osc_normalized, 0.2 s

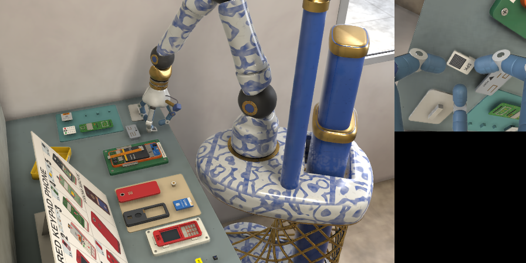R 403 -64 21, 15 9 -98, 85 50 17, 36, tips 0 -26 133, 22 13 133, -22 12 133. Base. Camera -25 1240 1000, 17 -79 -59, -98 -21 0

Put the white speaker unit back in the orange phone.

[-0.001, 0.006, -0.052, 0.000, 0.000, 0.000, 0.49, 0.000, 0.000, 0.000, 0.000, 0.000, 0.000, 0.000, 0.000, 0.000, 0.000, 0.000, 0.000]
